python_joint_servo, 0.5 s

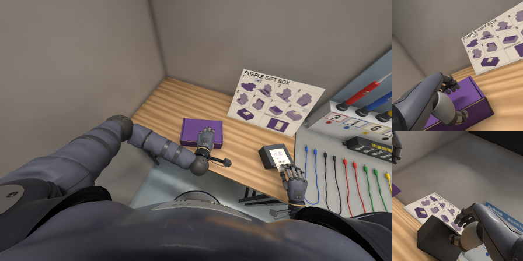R joints -39 21 11 83 9 57 13, 324 -404 80, 92 -1 -40, 40 8 91, 26, tips 15 26 124, 21 68 125, 4 67 125, -12 68 121, -27 70 110. L joints 56 15 -115 108 -17 -89 119, 434 -48 117, 43 -20 -88, -90 1 -44, 56, tips 15 -12 124, 21 -82 125, 4 -83 125, -13 -83 122, -27 -85 109. Torso joints 828. Base. Head 5 59. Camera 118 5 723, 52 5 -86, 9 -100 0
right.servo_j([-0.682, 0.373, 0.196, 1.445, 0.152, 0.995, 0.228])
right.gripper.move(0.026)
right.move_thumb(0.015, 0.026, 0.124)
right.move_index(0.021, 0.068, 0.125)
right.move_middle(0.004, 0.067, 0.125)
right.move_ring(-0.012, 0.068, 0.121)
right.move_little(-0.027, 0.070, 0.110)
left.servo_j([0.978, 0.256, -2.001, 1.893, -0.291, -1.557, 2.081])
left.gripper.move(0.056)
left.move_thumb(0.015, -0.012, 0.124)
left.move_index(0.021, -0.082, 0.125)
left.move_middle(0.004, -0.083, 0.125)
left.move_ring(-0.013, -0.083, 0.122)
left.move_little(-0.027, -0.085, 0.109)
torso.move(0.828)
base.move(0.000, 0.000, 0.000)
head.move(0.087, 1.027)

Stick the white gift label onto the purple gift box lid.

right.servo_j([-0.683, 0.372, 0.197, 1.445, 0.152, 0.996, 0.228])
right.gripper.move(0.014)
right.move_thumb(0.015, 0.033, 0.125)
right.move_index(0.021, 0.062, 0.125)
right.move_middle(0.004, 0.060, 0.125)
right.move_ring(-0.013, 0.063, 0.121)
right.move_little(-0.027, 0.063, 0.110)
left.gripper.move(0.055)
left.move_thumb(0.015, -0.011, 0.124)
left.move_middle(0.004, -0.082, 0.125)
left.move_little(-0.027, -0.084, 0.109)
